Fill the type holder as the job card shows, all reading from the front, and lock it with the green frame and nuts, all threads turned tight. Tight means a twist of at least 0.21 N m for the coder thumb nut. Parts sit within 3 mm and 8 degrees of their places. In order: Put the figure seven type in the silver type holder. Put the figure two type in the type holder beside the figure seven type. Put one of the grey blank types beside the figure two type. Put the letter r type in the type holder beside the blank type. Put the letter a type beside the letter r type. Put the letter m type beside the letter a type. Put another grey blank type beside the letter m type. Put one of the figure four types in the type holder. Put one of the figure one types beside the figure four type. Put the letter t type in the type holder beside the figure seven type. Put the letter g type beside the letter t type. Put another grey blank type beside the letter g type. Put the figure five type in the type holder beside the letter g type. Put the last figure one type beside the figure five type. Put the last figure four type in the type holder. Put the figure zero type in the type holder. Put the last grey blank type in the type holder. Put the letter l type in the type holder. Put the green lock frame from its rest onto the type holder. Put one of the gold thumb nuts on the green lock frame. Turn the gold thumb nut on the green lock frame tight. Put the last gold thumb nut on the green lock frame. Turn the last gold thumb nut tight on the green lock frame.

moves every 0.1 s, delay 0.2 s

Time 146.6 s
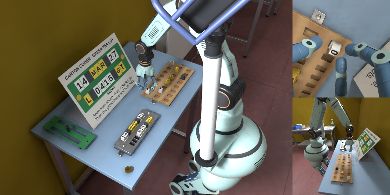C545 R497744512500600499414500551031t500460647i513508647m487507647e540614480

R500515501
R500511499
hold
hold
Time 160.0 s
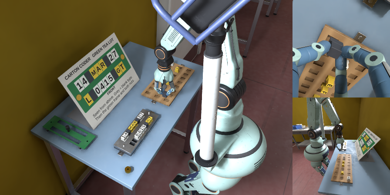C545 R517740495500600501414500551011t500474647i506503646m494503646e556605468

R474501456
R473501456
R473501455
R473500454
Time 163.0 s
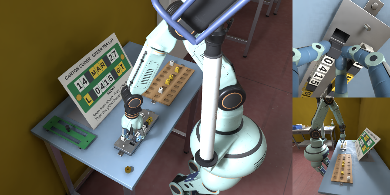C545 R482752436497600499414498551011t500474647i506503646m494503646e527615450

hold
Rt500493500i505503500m495503500
Rt500487500i506504500m494504500
Rt500488499m494504500
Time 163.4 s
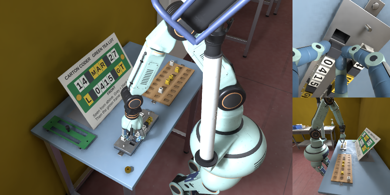C545 R482752436497600499414498551011t500474647i506503646m494503646e527615450

Rt500486499i507504500m493504500
Rt500495500i504502501m496502501
Rt500499501i502501501m499501501
Rt500503501i500500501
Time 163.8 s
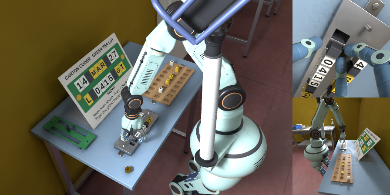C545 R482752436497600499414498551032t500458646i513507646m487507645e527615450

Ri499500500
hold
hold
R500494500
R501487501
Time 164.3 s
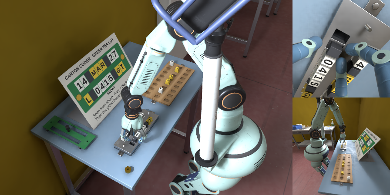C545 R482752436497600499414498551032t500460647i514508647m487508647e527615450

R502481504
R505479510
R511485524
R516493537
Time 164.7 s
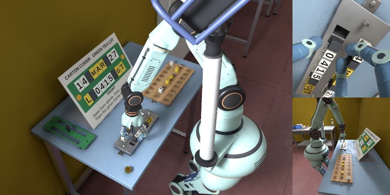C545 R483747437497600499414498551031t500460647i514508647m487508647e531613451

R520497544
R522499549
R522500548
R522500548501500499500
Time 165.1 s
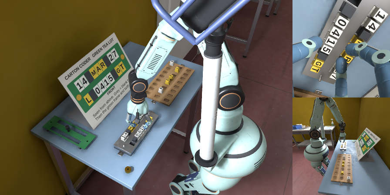C545 R489743451497600499414498551031t500460647i514508647m487508647e540608457

R523500549
R523500549
R522500549501500499500
R522500550
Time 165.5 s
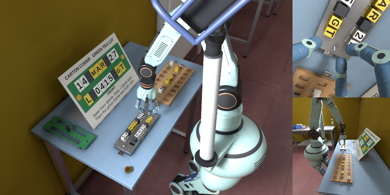C545 R498743470497600498414498551031t500460647i514508647m487508647e546607464

R522500550
R523500549
R523501549
R522501549
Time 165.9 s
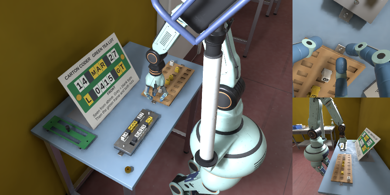C545 R509742494497600498414499551031t500460647i514508647m487508647e550607471

R522500549501500498500
R523500550
R523501550
R523501550
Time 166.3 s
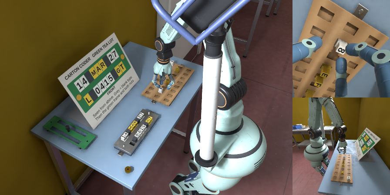C545 R519742515498600498414499551031t500460647i514508647m487508647e551609479

R522501549
R522501549
R522502549502500499500
R521504547
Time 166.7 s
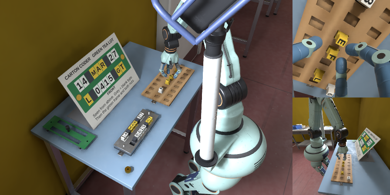C545 R529743537498600498414499551031t500460647i514508647m487508647e553613489

R518509539501500499500
R514514531
R507518517
R502519506
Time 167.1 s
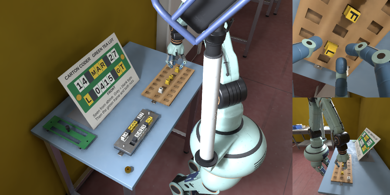C545 R538744557499600499414500551031t500460647i514508647m487508647e555619501

R500515501
R500510499
R500505499
hold
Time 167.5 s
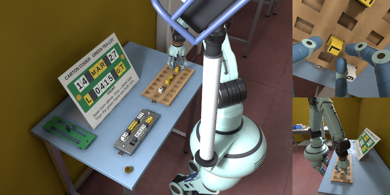C545 R539752562499600500414500551031t500460647i514508647m487508647e555624507

R500500500
hold
Rt500510500i492496499m507496499
Rt500514500
Rt500513500i493496499m507496499
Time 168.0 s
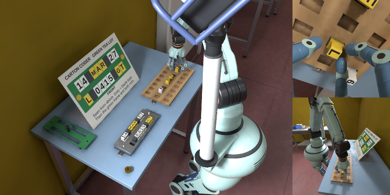C545 R540753562499600500414500551031t500461647i514508647m487508647e555625508

hold
Rt500505499i498498499m503498499
Rt500506498i496497498m504497498
Rt500508497i495496497m506496497
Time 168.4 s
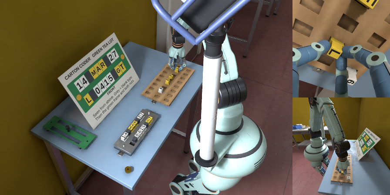C545 R540753562499600500414500551014t500473647i507505646m493504646e555625508

Rt500509497i493494496m507495496
Rt500510496i492493495m508494495
Rt500511496i491492494m509493495
Rt500512495i490492493m510492494
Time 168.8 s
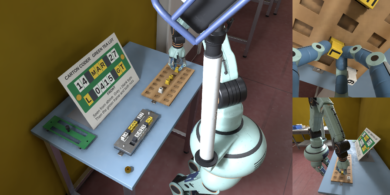C545 R540753562499600500414500551012t500474647i507504646m494504646e555625508

hold
hold
R500491500
R499481500
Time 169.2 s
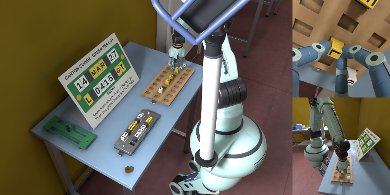C545 R540753562499600500414500551011t500475647i507504646m494504646e555625508

R498474496
R495472489
R489480476
R483490464
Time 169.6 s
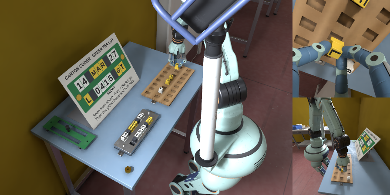C545 R539746561499600500414499551011t500475647i507504646m494504646e556621503

R479496457
R478499454
R478500451
R478500452
